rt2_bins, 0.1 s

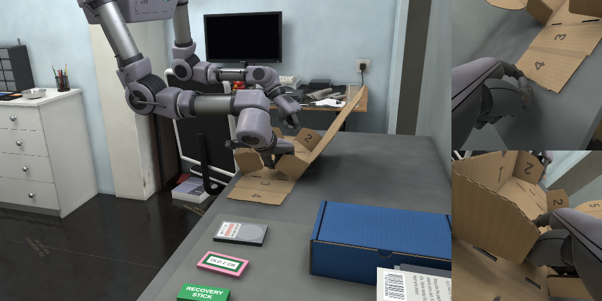R 477 -87 842, 18 14 -97, 6 99 15, 0, tips 33 78 95, 27 113 121, 5 40 64, -11 38 59, -27 36 54. L 409 295 844, 6 -3 -100, -90 43 -6, 0, tips 33 -78 95, 26 -108 122, 5 -40 64, -11 -38 59, -27 -36 54. Base. Camera 753 -1077 1297, -38 86 -34, 92 38 -5

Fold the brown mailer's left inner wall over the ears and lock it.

0 128 128 128 128 128 128 255 128 128 128 128 128 128 128 128 128 128 128 128 128 128 128 128 126 128 114 128 134 255 128 128 128 128 128 128 128 128 128 128 128 128 128 128 128 128 128 128
